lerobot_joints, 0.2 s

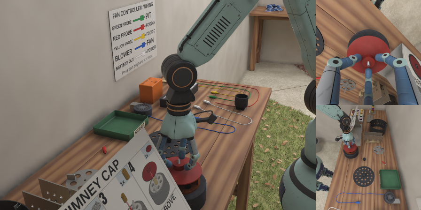R joints -34 12 122 -7 40 -62, 315 217 122, 0 0 -100, -20 98 0, 40, tips 0 -28 146, 24 14 146, -24 14 147. Torso joints 277. Base. Camera 12 854 618, 45 -79 -42, -88 -48 -4
{"j1.pos": -34.0, "j2.pos": 11.9, "j3.pos": 122.1, "j4.pos": -7.1, "j5.pos": 39.7, "j6.pos": -62.0, "grip.pos": 28, "thumb_x.pos": 0.0, "thumb_y.pos": -27.9, "thumb_z.pos": 146.3, "index_x.pos": 24.2, "index_y.pos": 13.6, "index_z.pos": 146.4, "middle_x.pos": -23.9, "middle_y.pos": 13.8, "middle_z.pos": 146.6, "t1.pos": 276.7, "forward.pos": 0.0, "left.pos": 0.0, "turn_left.pos": 0.0}

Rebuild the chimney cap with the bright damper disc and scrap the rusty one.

{"j1.pos": -33.9, "j2.pos": 12.6, "j3.pos": 122.5, "j4.pos": -7.3, "j5.pos": 38.5, "j6.pos": -61.9, "grip.pos": 22, "thumb_x.pos": 0.0, "thumb_y.pos": -24.1, "thumb_z.pos": 146.3, "index_x.pos": 20.2, "index_y.pos": 11.6, "index_z.pos": 146.4, "middle_x.pos": -19.9, "middle_y.pos": 11.8, "middle_z.pos": 146.6, "t1.pos": 276.7, "forward.pos": 0.0, "left.pos": 0.0, "turn_left.pos": 0.0}
